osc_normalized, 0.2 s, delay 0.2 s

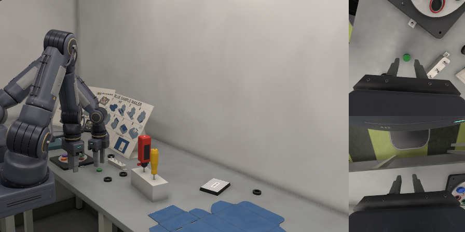R 290 -50 77, 0 0 -100, 0 100 0, 30. L 451 17 43, 0 0 -100, 89 46 0, 41. Base. Camera -340 -1339 651, 66 71 -24, 74 -67 4

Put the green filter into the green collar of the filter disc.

[0.000, 0.000, 0.000, 0.000, 0.000, 0.000, 0.46, 0.001, 0.003, -0.052, 0.000, 0.000, 0.000, 0.26, 0.000, 0.000, 0.000]
